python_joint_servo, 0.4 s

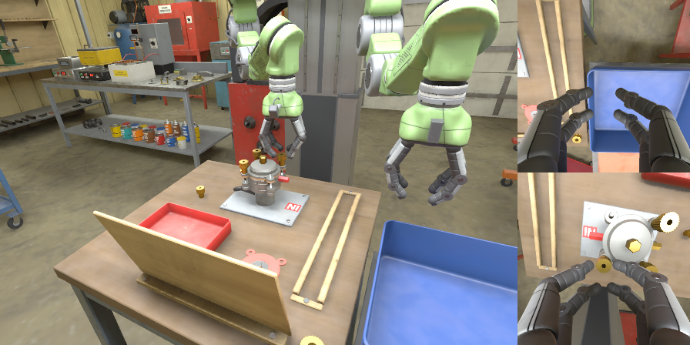R joints -40 -31 79 63 123 144 -118, 359 36 957, 0 0 -100, 19 -98 0, 26, tips 18 -21 147, 18 21 147, -18 11 144, -18 -11 144. L joints 19 -6 57 67 105 165 -4, 482 336 980, 0 0 -100, 0 100 0, 32, tips 18 24 146, 18 -24 146, -18 -24 146, -18 24 146. Torso joints 777. Base. Camera 975 296 1251, -78 -42 -47, -45 89 -5
right.servo_j([-0.697, -0.537, 1.373, 1.102, 2.151, 2.512, -2.055])
right.gripper.move(0.026)
right.move_thumb(0.018, -0.021, 0.147)
right.move_index(0.018, 0.021, 0.147)
right.move_middle(-0.018, 0.011, 0.144)
right.move_ring(-0.018, -0.011, 0.144)
left.servo_j([0.332, -0.098, 0.995, 1.169, 1.832, 2.876, -0.074])
left.gripper.move(0.032)
left.move_thumb(0.018, 0.024, 0.146)
left.move_index(0.018, -0.024, 0.146)
left.move_middle(-0.018, -0.024, 0.146)
left.move_ring(-0.018, 0.024, 0.146)
torso.move(0.777)
base.move(0.000, 0.000, 0.000)

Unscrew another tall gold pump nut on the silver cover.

right.servo_j([-0.721, -0.400, 1.206, 1.181, 2.056, 2.625, -1.169])
right.gripper.move(0.025)
right.move_index(0.018, 0.020, 0.147)
right.move_middle(-0.018, 0.020, 0.147)
right.move_ring(-0.018, -0.020, 0.147)
left.servo_j([0.332, -0.097, 0.994, 1.169, 1.832, 2.875, -0.074])
